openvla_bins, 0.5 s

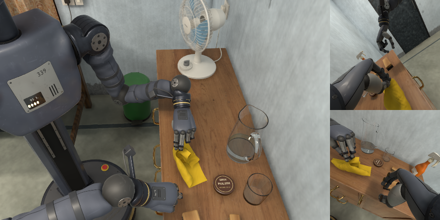R -4 255 754, -1 46 89, 100 -3 3, 24, tips 15 27 124, 24 67 125, 6 67 125, -10 40 66, -21 39 59. L 48 131 889, 1 91 42, -4 -42 91, 0, tips 15 -38 124, 23 -45 124, 7 -49 125, -10 -43 56, -22 -42 51. Camera 859, 0 -68 -74

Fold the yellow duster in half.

128 128 128 128 128 128 65 128 128 128 128 128 128 128 128 128 128 128 128 128 128 128 78 141 165 150 133 133 0 128 128 128 128 128 128 128 128 128 128 128 128 128 128 128
